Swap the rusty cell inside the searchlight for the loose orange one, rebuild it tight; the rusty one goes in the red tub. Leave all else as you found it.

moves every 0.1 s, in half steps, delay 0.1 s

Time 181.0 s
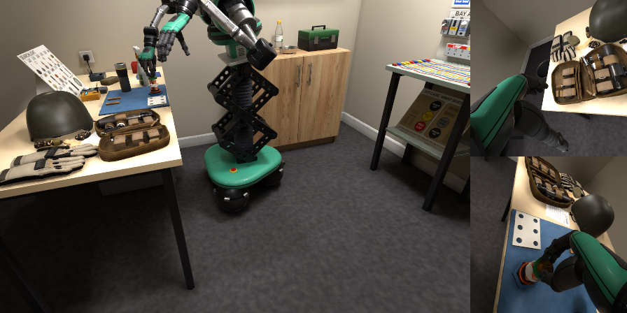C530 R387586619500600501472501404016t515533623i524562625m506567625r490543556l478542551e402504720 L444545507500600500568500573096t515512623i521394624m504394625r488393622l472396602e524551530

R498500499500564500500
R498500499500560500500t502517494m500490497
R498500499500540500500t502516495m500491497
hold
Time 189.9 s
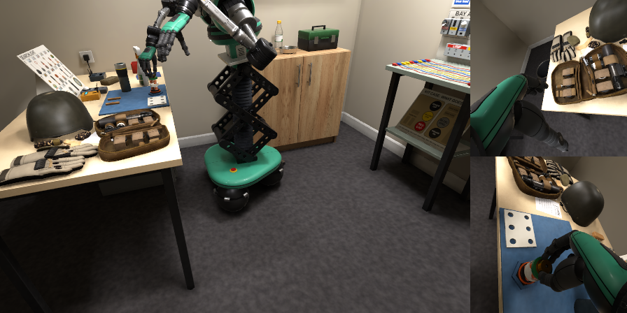C530 R387586619500600500465500406020t515530625i524564626m506567626r490540566l478539560e402510722 L443545507500600500568500573096t515512623i521394624m504394625r488393622l472396602e524551530

Rt501515495i499491497m500490497r500500498l501501498
Rt503524490i498485495m499486494r500500497l501500497
Rt503527489i497484495m499486494r500500497l501500497
Rt503527489i497484495m499485494r500500497l501500497
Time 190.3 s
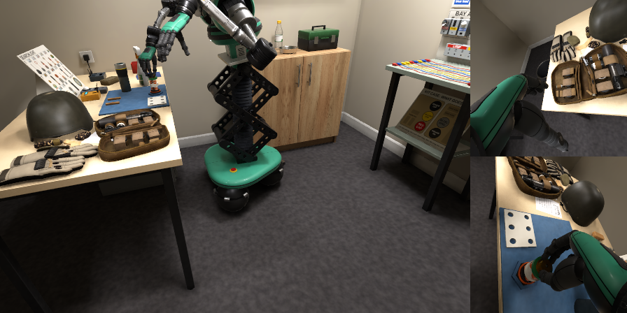C530 R387586619500600500465500406016t515533624i524563626m505565625r490540563l479539557e402510722 L443545507500600500568500573096t515512623i521394624m504394625r488393622l472396602e524551530

Rr500500497
Rr500500497l500500498
Rr500500497l500500498
R500498500500502500500
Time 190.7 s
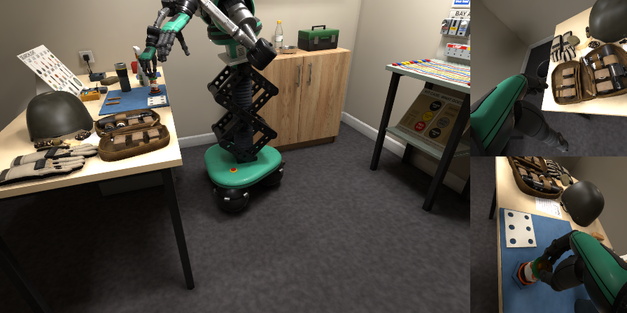C530 R387586619500600500465500406016t515532624i524563626m505564625r490540560l479539554e402510722 L443545507500600500568500573096t515512623i521394624m504394625r488393622l472396602e524551530

Ri498485494r500501497l500501498
hold
hold
R502500501500520500500r499501499l500501499
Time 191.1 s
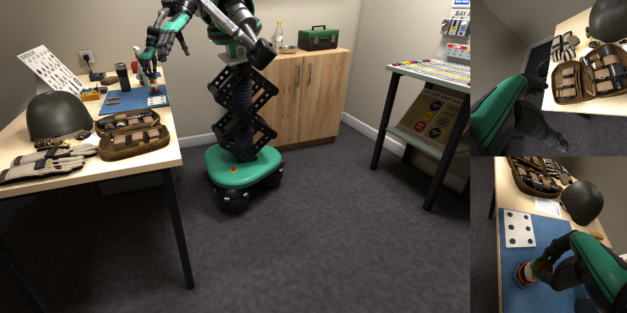C530 R387586619500600500464500407016t515532624i524562625m505564625r490541557l479540552e402510721 L443545507500600500568500573096t515512623i521394624m504394625r488393622l472396602e524551530

R503500500500536500500
R503498500500530500500
Rm501486494r500502499l500501499
hold
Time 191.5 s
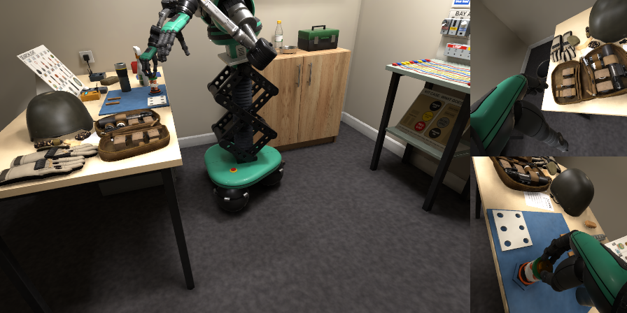C530 R387586619500600500449500414016t512532624i525561625m506565625r490542556l478542551e402511721 L443545507500600500568500573096t515512623i521394624m504394625r488393622l472396602e524551530

Rt507527489
hold
Rt507525490i497487495m499487494
Rt507528489i497486495m499485494
hold
R503498500
Rt508528489
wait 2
R503498500500520500500
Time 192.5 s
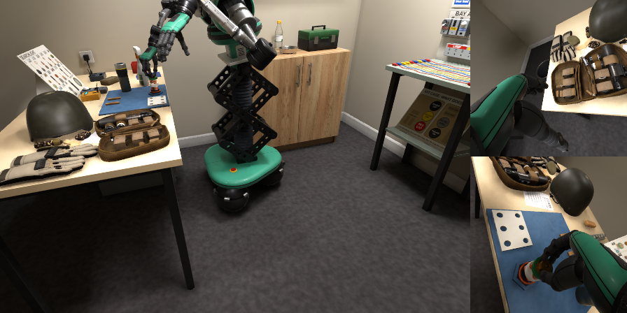C530 R387586618500600500449500414016t513532624i525562625m507565625r490543556l478542551e402511721 L443545507500600500568500573096t515512623i521394624m504394625r488393622l472396602e524551530

R503498500500536500500e495506488
R503498500499532502500
Rt511528488i496486495m499484493
R500498500500504500500
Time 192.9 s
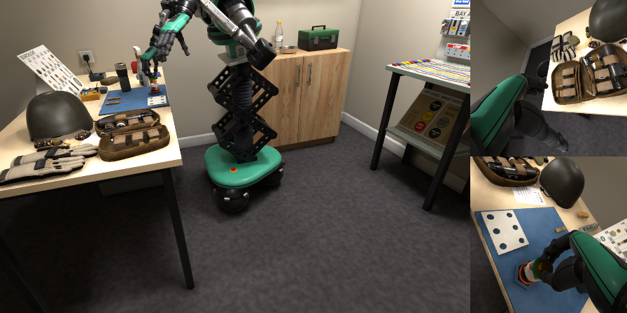C530 R387586618499600500435499424016t511532624i525561625m507565626r490543556l478542551e401513720 L443545507500600500568500573096t515512623i521394624m504394625r488393622l472396602e524551530

hold
hold
R502500501500520500500t513528488
R502500501500536500500
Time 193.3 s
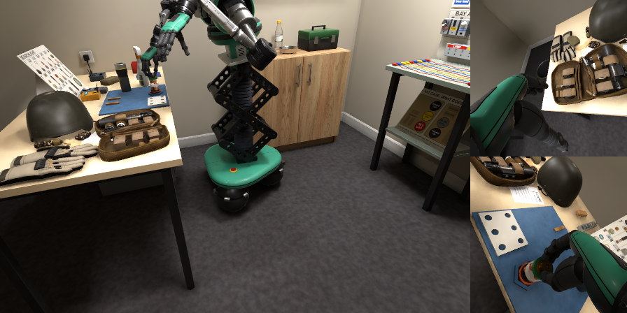C530 R387586618500600500434500425016t511532624i524561625m507565626r490543556l478542551e401513719 L443545507500600500568500573096t515512623i521394624m504394625r488393622l472396602e524551530

R503498500500532500500
hold
Rt514528488
hold
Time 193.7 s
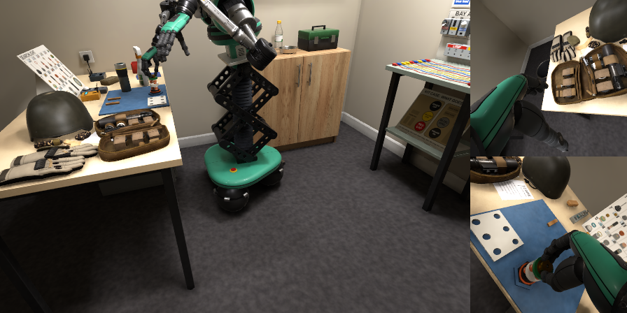C530 R387586618499600500423499437016t512532624i524561625m507566626r490543556l478542551e401514717 L443545507500600500568500573096t515512623i521394624m504394625r488393622l472396602e524551530

hold
Rt500522491i498489496m498483493
R499502502t493513495m499494498
R499502502i499491497
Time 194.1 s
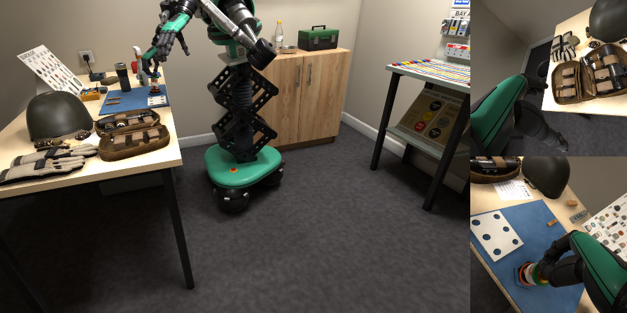C530 R387585618499600500423499437000t526547619i522555623m505554622r490543556l478542551e401514717 L444545507500600500568500573096t515512623i521394624m504394625r488393622l472396602e524551530

Rt493514494m500495498
Ri499489496
Rt494514493m500494497
hold
Rt495513494m500494498
Rt493502499i500497499m500502500r500498502l500499501
Rt491484503i501510501m500513502r500499503l501499504
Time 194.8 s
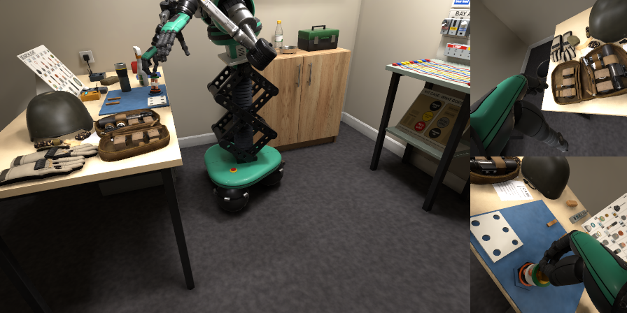C530 R387585618499600499422499437000t524547620i522556624m506554622r490543556l478542551e401514717 L444545507500600500568500573096t515512623i521394624m504394625r488393622l472396602e524551530

Rt491475504i502516501m500518503r500499506l501498508
Rt493474504i501514501m500516503r500499505l501498507
Rt494475503m501511502
Rt493478502m500503500r500500502
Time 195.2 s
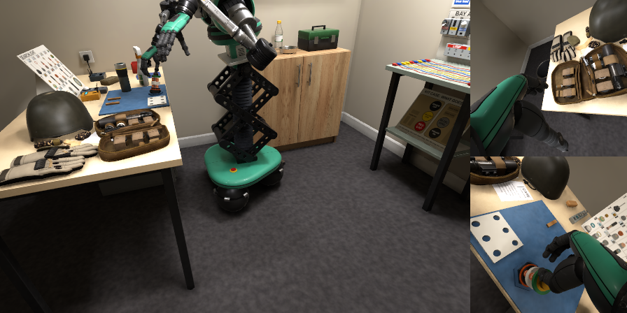C530 R387584618499600499422499437030t518527623i523572625m506572625r490541562l479539559e400514717 L444545507500600500568500573096t515512623i521394624m504394625r488393622l472396602e524551530

Rt493484501r500500502l500500501
R497502503t494489500i500503500m500502500r500500502
R499482502t495488499i500508500m500508500r500500502e502484501
R499456502500496500500t496485498i500513500m500513500
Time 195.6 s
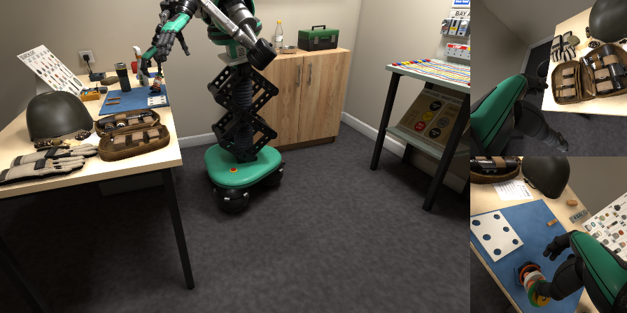C530 R387584618500600500422500437054t512507624i523576625m506576625r490541565l478539560e401513717 L443545507500600500568500573096t515512623i521394624m504394625r488393622l472396602e524551530

R499430502500484500500t500488499i500516500m500516500r500499501
R493416505500472500500t503496501i500513500m500512500
R474408512500466500500t504502502m500507500
R449414522500464500500t503504501
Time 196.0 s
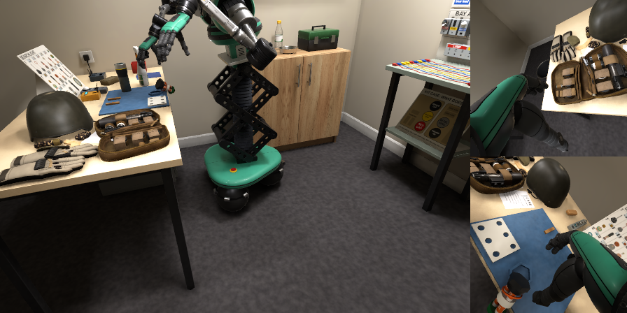C530 R385569619500600500433500426080t514497624i523593626m506592625r490540566l479539560e403506722 L444545507500600500569500573096t515512623i521394624m504394625r488393622l472396602e524551530

R423440533500464500500t501503500e519480538
R402468542500466500500
R394488545499466502500
R394496548499466502500
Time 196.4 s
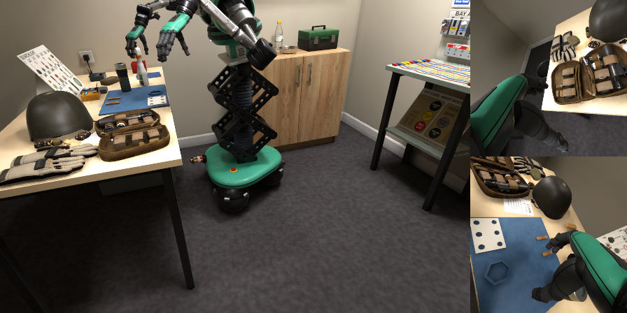C530 R368560627500600500453500412078t515500624i523593626m506593625r490540566l479539560e406505728 L444545507500600500568500573096t515512623i521394624m504394625r488393622l472396602e524551530

R395500546499464502500
R395500546500464500500
R397500545500464500500
R408504541502468501500
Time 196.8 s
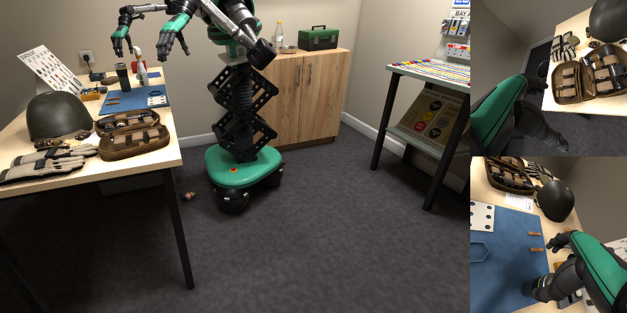C530 R347560636501600500476500403078t515500624i523593626m506593625r490540566l479539560e403511724 L443545507500600500568500573096t515512623i521394624m504394625r488393622l472396602e524551530

R438518528500476503500
R468526515500486503500
R489520506
hold
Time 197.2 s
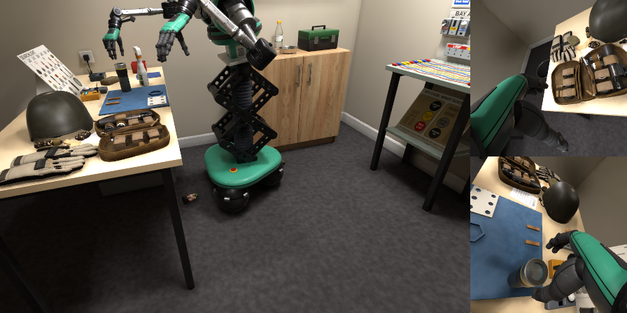C530 R338564640500600500488500401078t515500624i523593626m506593625r490540566l479539560e401515719 L443545507500600500568500573096t515512623i521394624m504394625r488393622l472396602e524551530

hold
R500502500e500492500
R500520503
R500542503
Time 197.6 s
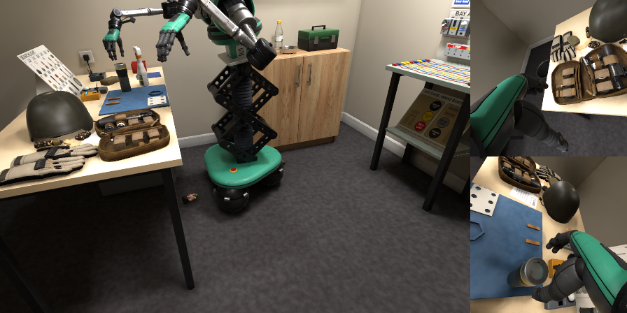C530 R338565640500600500487500401078t515500624i523593626m506593625r490540566l479539560e401514719 L443545507500600500568500573096t515512623i521394624m504394625r488393622l472396602e524551530

R502556504
R500556500
R500554500
R500550500
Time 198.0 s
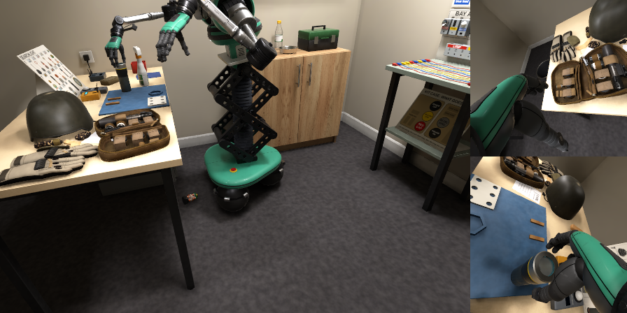C530 R338577640500600500487500401078t515500624i523593626m506593625r490540566l479539560e401520719 L443545507500600500568500573096t515512623i521394624m504394625r488393622l472396602e524551530

R500532500
hold
hold
R502498501t500504500i500498500m500497500
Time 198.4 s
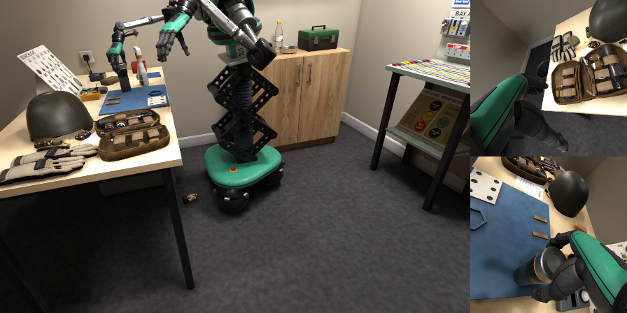C530 R338581640500600500487500401078t515500624i523593626m506593625r490540566l479539560e401522718 L443545507500600500568500573096t515512623i521394624m504394625r488393622l472396602e524551530

Rt500506500i500496500m500495500
Rt500506500i500496500m500495500
Rt500506500i500496500m500495500
Rt500506500i500496500m500495500
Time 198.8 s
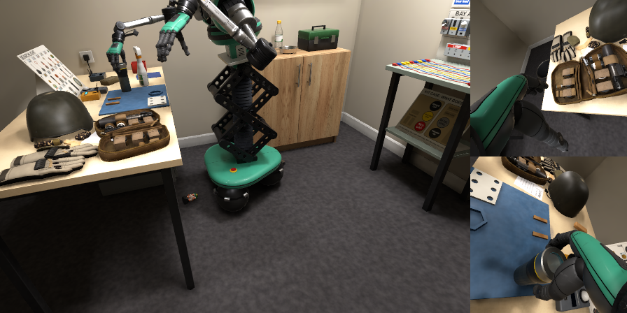C530 R338581640500600500487500401066t515507624i523589626m506587625r490540566l479539560e401522718 L443545507500600500568500573096t515512623i521394624m504394625r488393622l472396602e524551530

Rt500505500i500496500m500495500
Rt500505500i500496500m500495500
Rt500504500i500496500m501500500
Rt500504500i500495500
Rt500499500i500495500
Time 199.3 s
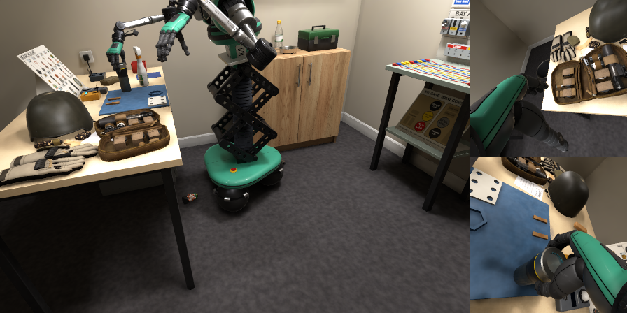C530 R338581640500600500487500401056t515512624i524582626m507584625r490540566l479539560e401522718 L443545507500600500568500573096t515512623i521394624m504394625r488393622l472396602e524551530

Rt500505500i500498500m499496500l500500499
Rt500512499i500495500m499493499r500500497l500500497
Rt501518497i499492499m500491498l501500497
Rr500500497
Rt501517497i499491499m500490498r500500497l501501498
Rt501517498l501501498
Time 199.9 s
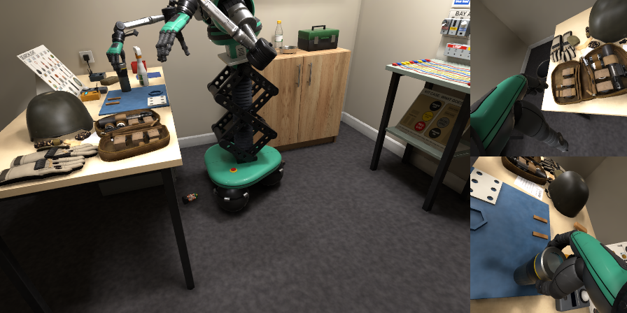C530 R338581640500600500487500401053t515515624i524582625m506583625r490540561l479540556e401522718 L443545507500600500568500573096t515512623i521394624m504394625r488393622l472396602e524551530

Rr500500497l500500498
Rr500500497l500500498
R500482500500494500500
R500454500500480500500r500501498l500501498e493480486
R498418499500460500500e488470465
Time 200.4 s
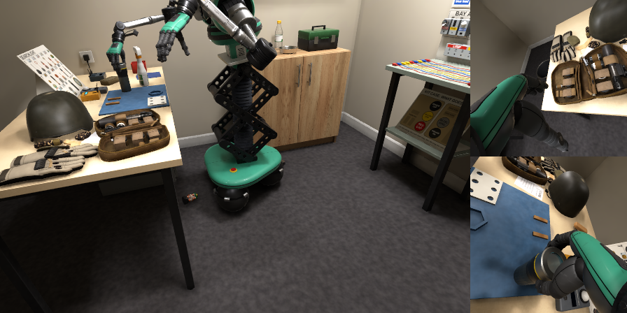C530 R338579641500600500490500400053t515514624i524582625m506582625r490540559l479540553e401521717 L443545507500600500568500573096t515512623i521394624m504394625r488393622l472396602e524551530

R501388498500438500500e482462436
R510378495500424500500r499501499l500501499e482458412
R521378489500418500500e488452393
R545402479500416500500e494456401
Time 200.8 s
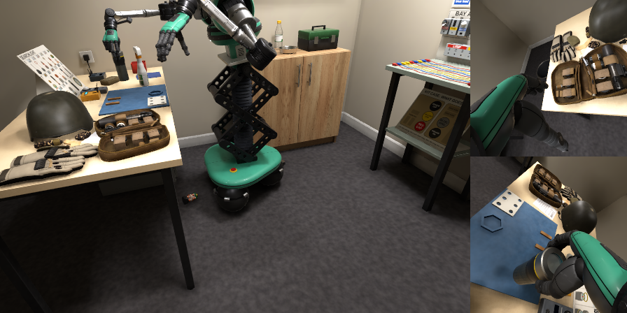C530 R339559640500600500533500406053t515514624i524582625m506582625r490541557l478541552e398513702 L443545507500600500568500573096t515512623i521394624m504394625r488393622l472396602e524552530

R576434465500416500500r500501499e500470436
R598466456500416500500e500486460
R608484453503416500500e501496472
R610492450503416500500e502496470
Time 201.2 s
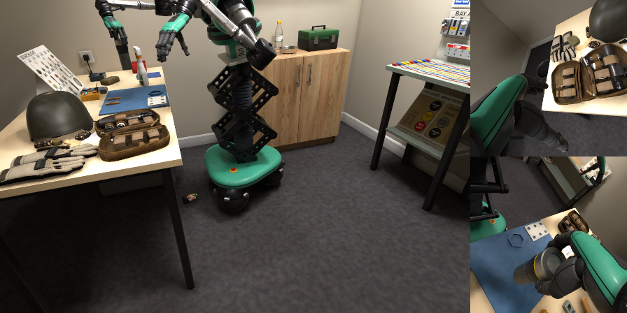C530 R353548633499600499579500439053t515514624i524582625m506582625r490542556l478542551e398509693 L443545507500600500568500573096t515512623i521394624m504394625r488393622l472396602e524551530

R610498450501418498500e502498467
R610496450501418498500e505496461
R609496452501416498500e507486453
R592504459500428500500e507484458
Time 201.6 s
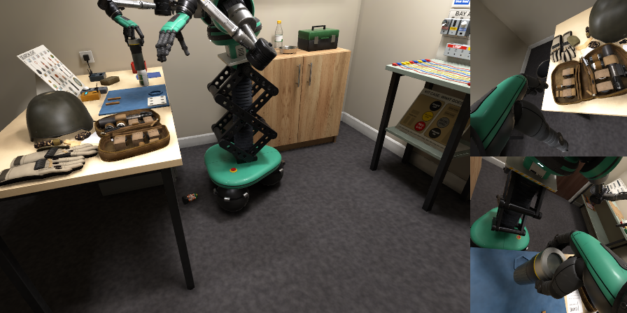C530 R374548624499600500600501491052t515514624i524582625m506582625r490542556l478542551e398508686 L443545507500600500568500573096t515512623i521394624m504394625r488393622l472396602e524551530

R563516473500448500500e505496470
R532520488501472498500e503504481
R513512498500488497500
hold
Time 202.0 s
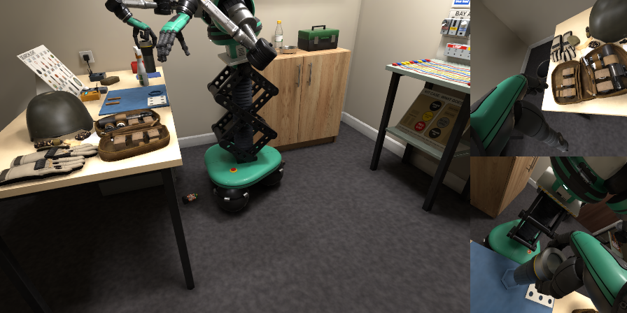C530 R386551619500600500597500523052t515514624i524582625m506582625r490542556l478542551e399508682 L443545507500600500568500573096t515512623i521394624m504394625r488393622l472396602e524551530

R500494500500500500500
hold
hold
R502496501
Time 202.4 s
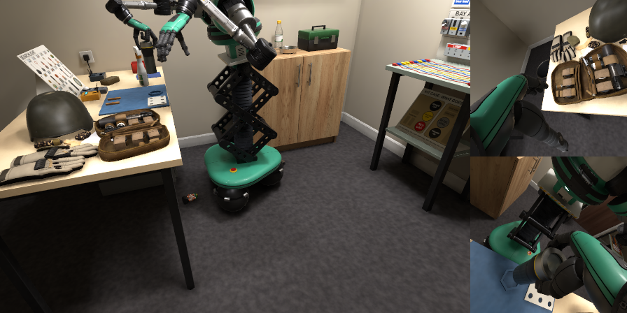C530 R385551618500600500597500524052t515514624i524582625m506582625r490542556l478542551e399508682 L443545507500600500568500573096t515512623i521394624m504394625r488393622l472396602e524551530

hold
hold
hold
R470504513500536500500
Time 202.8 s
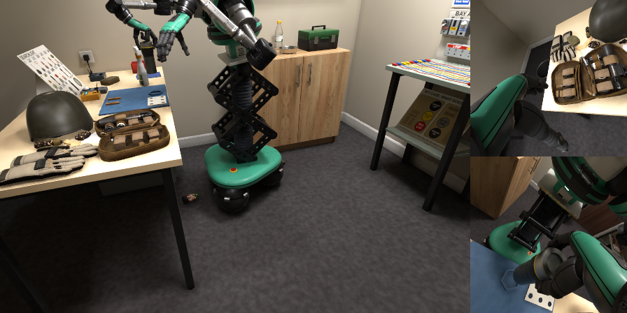C530 R385551619500600500597500523052t515514624i524582625m506582625r490542556l478542551e399508682 L443545507500600500568500573096t515512623i521394624m504394625r488393622l472396602e524551530

R438512528500572500500
R408520544498592499500e492514567
R398524549498594499500e494512564
R394524551500594500500e497512558
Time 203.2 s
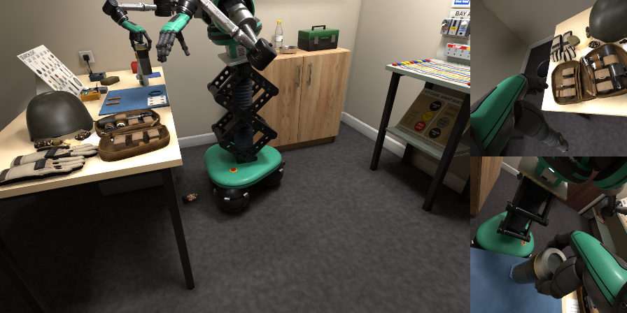C530 R373555624500600500597500477052t515514624i524582625m506582625r490542556l478542551e398510692 L443545507500600500568500573096t515512623i521394624m504394625r488393622l472396602e524551530

R395524549500594500500e499514558
R395522549499594502500e501510557
R395526549499594502500e503512554
R404534546499594502500t500518497m501491499r500501499e506514556
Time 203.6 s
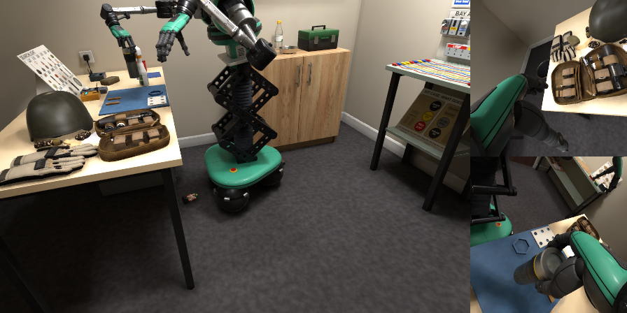C530 R352561634501600500564500423052t515514624i524582625m506582625r490542556l478542551e398513703 L443545507500600500568500573096t515512623i521394624m504394625r488393622l472396602e524552530

R420548536499594502500e508516560
R450564523499594502500e515516577
R481572510500586503500e518512577
R499566502499556502500e515514550
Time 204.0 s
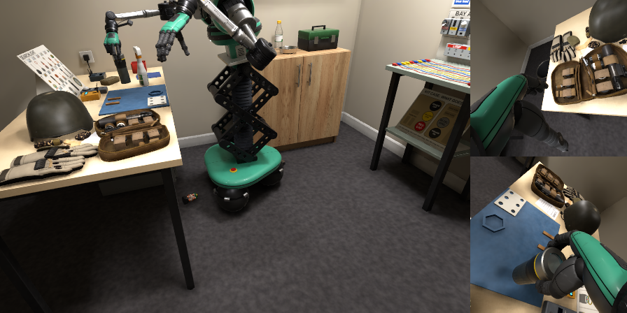C530 R338572640501600501504500400052t514515624i524582625m507583626r490543556l478542551e400517716 L443545507500600500569500573096t515512623i521394624m504394625r488393622l472396602e524552530

R503548497499524502500e507514519
R501524498e502510504
Re500504500
R502504501
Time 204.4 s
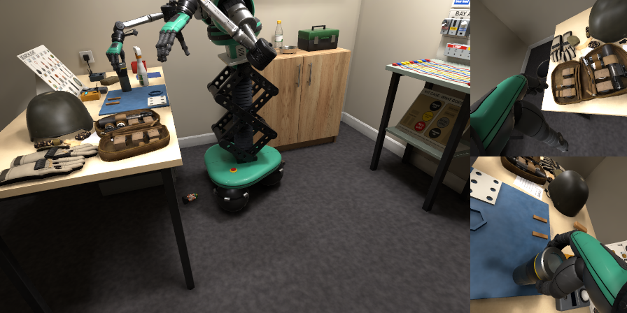C530 R338580640500600500487500401052t514514624i524582625m507583626r490543556l478542551e401518718 L444545507500600500568500573096t515512623i521394624m504394625r488393622l472396602e524551530

hold
hold
R500502500t501510499i499495500m500495499
R500498500t500501500i500499500m500499500
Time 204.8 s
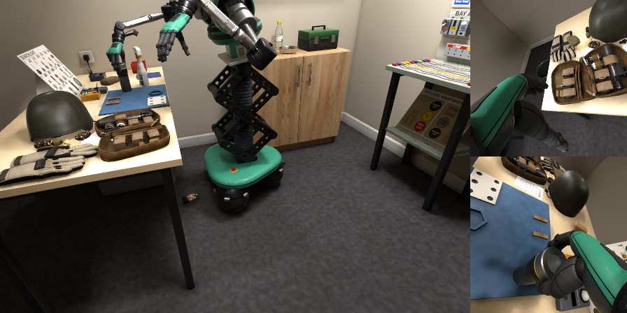C530 R338581640500600500487500401053t515514624i524582625m507583626r490543556l478542551e401518718 L444545507500600500569500573096t515512623i521394624m504394625r488393622l472396602e524551530

R499498502500498500500t500499500i500501500m500501500
R499498502t500499500i500502500m500502500
Rt500499500i500502500m500502500
Rt499498500i500503500m500503500
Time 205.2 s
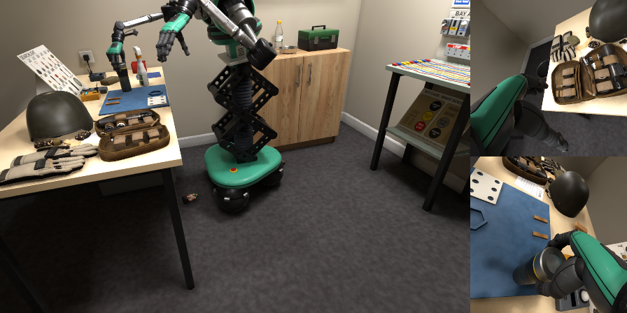C530 R338580640500600500488500401057t515512624i524584625m507585626r490543556l478542551e401518718 L443545507500600500568500573096t515512623i521394624m504394625r488393622l472396602e524551530

Rt500491500i500507500m500507500r500499502l500499502
Rt500490500i499508500m500508500r500498506l500499503
Rm499505500r500499505
Rt500498500i500501500m499500500r500499503l501499505
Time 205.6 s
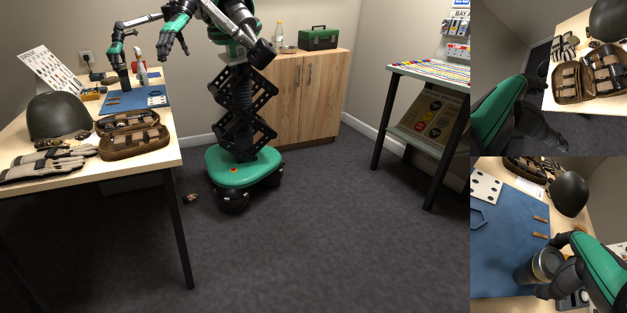C530 R338580640500600500488500401075t515503624i524592625m507593626r490541561l478541554e401518718 L443545507500600500568500573096t515512623i521394624m504394625r488393622l472396602e524551530

Rt500497500i500502500m500502500r500500502
R500496500r500500502l501499504
R500472500r500500502l500500502
R501438498r500500502l500500501
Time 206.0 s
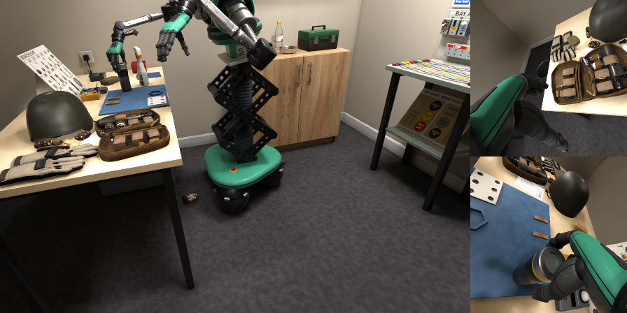C530 R338579640500600500488500401079t515500624i524594626m507594626r490541563l479539559e401518718 L443545507500600500568500573096t515512623i521394624m504394625r488393622l472396602e524551530

R504412498500502500500r500500502
R511406496500504500500r500500502e505454512
R540428485500514500500e512454529
R574460467500526500500e521458545
